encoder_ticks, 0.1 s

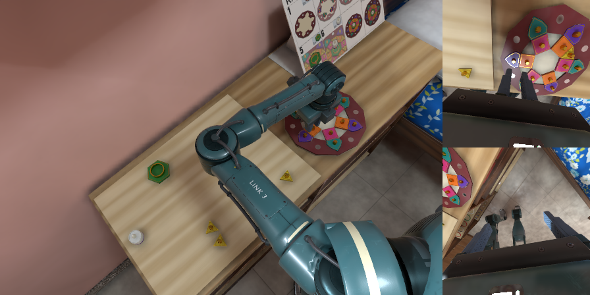R joints 106 52 -88 120 -75 97 -111, 371 -189 1053, 0 0 -100, 0 -100 0, 110. L joints 83 39 -89 100 84 -87 93, 465 152 910, 1 -1 -100, 52 -85 1, 20. Torso joints 388. Base. Camera 45 357 1668, 44 8 -89, -5 -99 -11
3249,2640,1041,3418,1199,3150,790,110,2992,2488,1036,3185,3003,1057,3105,20,388,0,0,2048

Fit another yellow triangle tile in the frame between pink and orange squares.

3248,2640,1040,3419,1196,3148,791,110,2989,2593,1024,3317,3001,1065,3113,20,390,0,0,2048
